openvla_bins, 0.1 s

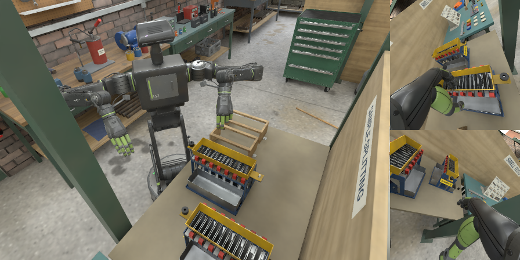R -317 61 984, 5 74 67, 58 53 -63, 96, tips 15 -22 117, 21 116 118, 4 117 119, -12 117 115, -28 114 95. L 124 -34 1060, 5 74 67, 9 -67 74, 42, tips 15 -18 125, 23 -75 125, 7 -76 125, -10 -40 66, -21 -39 59. Base. Camera 1024, -5 -74 -67

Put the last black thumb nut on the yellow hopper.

128 128 128 128 128 128 255 128 128 128 128 128 128 128 128 128 128 128 128 128 128 128 128 128 128 128 128 128 112 128 128 128 128 128 128 128 128 128 128 128 128 128 128 128 127 107 117
